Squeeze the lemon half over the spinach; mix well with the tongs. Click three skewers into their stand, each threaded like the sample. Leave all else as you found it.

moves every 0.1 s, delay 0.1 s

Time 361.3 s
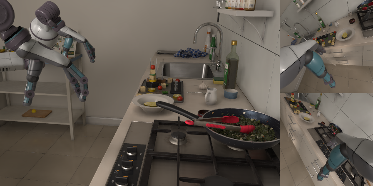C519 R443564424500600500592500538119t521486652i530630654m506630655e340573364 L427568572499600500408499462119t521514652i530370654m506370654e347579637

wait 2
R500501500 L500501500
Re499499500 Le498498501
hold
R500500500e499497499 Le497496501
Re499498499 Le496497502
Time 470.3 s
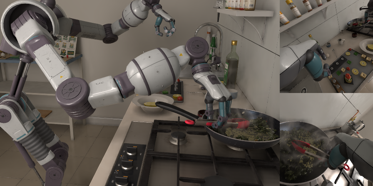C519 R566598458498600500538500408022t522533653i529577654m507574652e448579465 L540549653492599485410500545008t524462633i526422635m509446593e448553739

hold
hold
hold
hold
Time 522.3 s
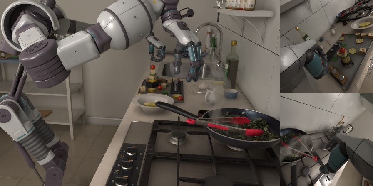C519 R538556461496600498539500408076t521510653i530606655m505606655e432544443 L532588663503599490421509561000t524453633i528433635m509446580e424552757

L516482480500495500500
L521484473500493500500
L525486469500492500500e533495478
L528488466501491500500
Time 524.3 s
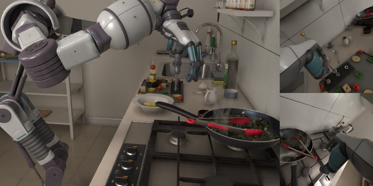C519 R538556461496600498539500408076t521510653i530606655m505606655e432543443 L558578631506599491407509535000t524453633i528433635m509445579e456550731

L500503501
L500507501
L501511501
L501514501
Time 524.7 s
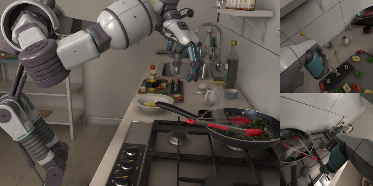C519 R538556461496600498539500408076t521510653i530606655m505606655e432543443 L558580632506599491407509535000t524453633i528433635m509445579e456551731

L501514501
L501513500
L501512500
L500511500
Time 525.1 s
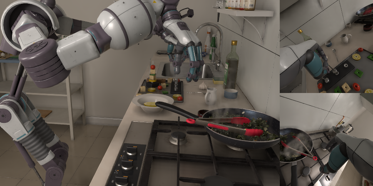C519 R539556461496600498539500408076t521510653i530606655m505606655e432543443 L559585632506599491407509535000t524453633i528433635m509445579e455554731

L500509500
L500507500
L500504500
hold
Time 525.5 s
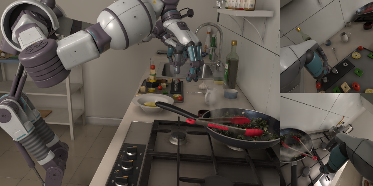C519 R538556461496600498539500408076t521510653i530606655m505606655e432543443 L559589632506599491407509535000t524453633i528433635m509445579e455556731

hold
L500501500t501495498i500505498m500499500
L499503500
L499505500
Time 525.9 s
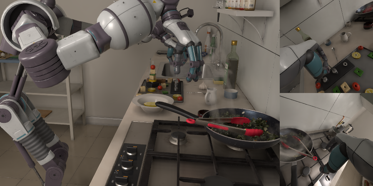C519 R538556461496600498539500408076t521510653i530606655m505606655e432543443 L559590632506599491407509535000t524453633i528433635m509444579e455556731

L499506500t501494498i501505497
L500505500
L500504500
L500503500
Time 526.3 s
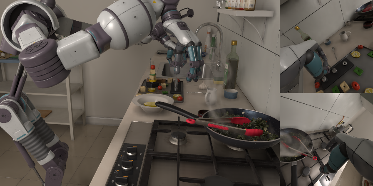C519 R538556461496600498539500408076t521510653i530606655m505606655e432543443 L558592632506599491407509535000t524452633i528433635m509444579e454557731

hold
hold
hold
L500500500
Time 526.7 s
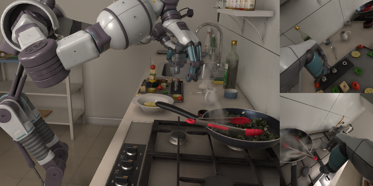C519 R538556461496600498539500408076t521510653i530606655m505606655e432543443 L558592632506599491407509535000t524452633i528433635m509444579e454558731

L500499500
L501497501
L501496500
hold
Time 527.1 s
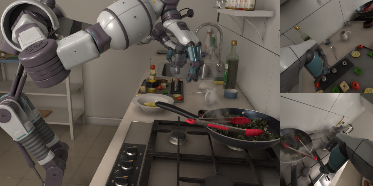C519 R538556461496600498539500408076t521510653i530606655m505606655e432543443 L558591632506599491407509535000t524453633i528433635m509444579e454557731

L500497500
Le501495501
hold
hold
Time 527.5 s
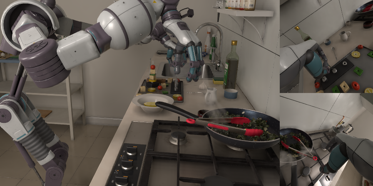C519 R539556461496600498539500408076t521510653i530606655m505606655e432544443 L558591632506599491407509535000t524453634i528433635m509444579e454556731

L500497500
L500496500t502493496i501506497
Lt502492496
L500499500
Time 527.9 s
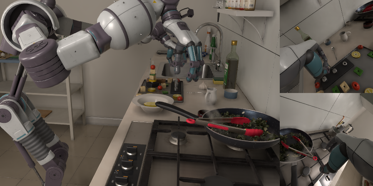C519 R539556461496600498539500408076t521510653i530606655m505606655e432544443 L558591632506599491407509535000t524453634i528434635m509444579e454556731

L500502500
L500504500
L500505500
L500505500
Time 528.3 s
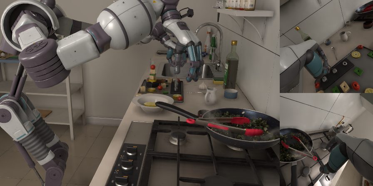C519 R538556461496600498539500408076t521510653i530606655m505606655e432543443 L558591632507599491407509535000t524453633i528434635m509444579e454557731

L500505500
hold
hold
L501502500
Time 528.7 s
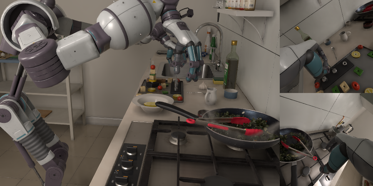C519 R538556461496600498539500408076t521510653i530606655m505606655e432544443 L558591632507599491407509535000t524452633i528434635m509444579e454557731

L501500500
L500498500
L500496500
hold
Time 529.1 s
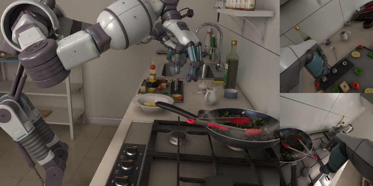C519 R538556461496600498539500408076t521510653i530606655m505606655e432544443 L558591632506599491407509535000t524452633i528434635m509444579e454557731

L500497500
hold
hold
Lt501496498i501503498
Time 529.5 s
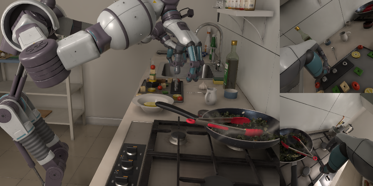C519 R539556461496600498539500408076t521510653i530606655m505606655e432544443 L558591632506599491407509535000t524453633i528433635m509444579e454556731

L500499500t500501500i500501500
Li500499500
hold
Lt500500499i500499499
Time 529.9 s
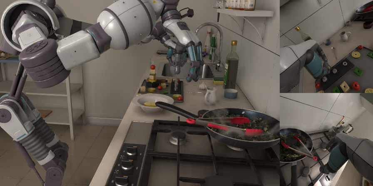C519 R538556461496600498539500408076t521510653i530606655m505606655e432543443 L558590632506599491407509535000t524454634i527432636m509444579e454556731

Lt500501499i500499499
Lt500505499i499495499m500500501
Lt500510501i498490500m500501506
Lt500508500m500502509
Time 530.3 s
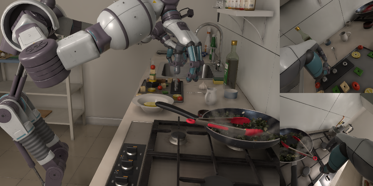C519 R538556461496600498539500408076t521510653i530606655m505606655e432544443 L558590632506599491407509535000t524457633i527429635m509444579e454556731

Lt500503500i499494500m500502509
Li500498500m500500507
Lm500500505
hold
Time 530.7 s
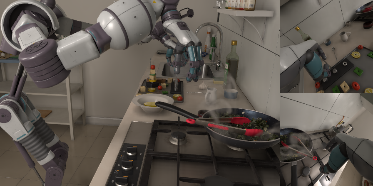C519 R538556461496600498539500408076t521510653i530606655m505606655e432544443 L558590632506599491407509535009t524462633i526421635m509446590e454556731

Lm500500502
hold
L500501500
hold
